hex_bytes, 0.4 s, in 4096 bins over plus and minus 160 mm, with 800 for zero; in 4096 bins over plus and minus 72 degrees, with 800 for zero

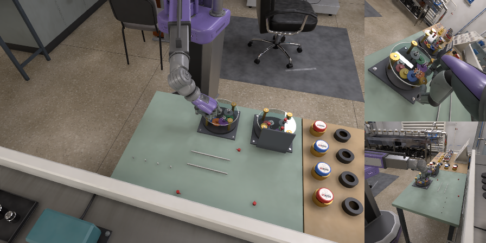R 80 766 657, 0 100 0, 98 0 -21, 12, tips 17 26 104, 17 69 105, 6 37 86, -8 31 78, -18 33 70. Base. Camera 852, -3 77 63, 100 4 0

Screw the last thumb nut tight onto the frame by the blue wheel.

7FD7F9865800800800DD88008008007FF7EB7FC800800800800800800800800800800800800
